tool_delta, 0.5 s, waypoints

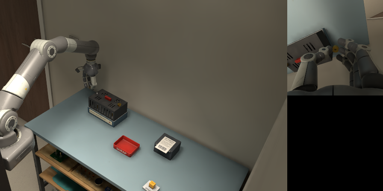R -248 1100 1607, 0 100 0, -47 0 88, 18, tips 0 -20 176, 30 16 177, 0 21 178, -30 15 177. Base. Camera 1272, 5 58 81, 100 -9 0

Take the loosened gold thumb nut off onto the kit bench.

R515533584499498613485t500504499i500500500m500491497r500500500 B500500500
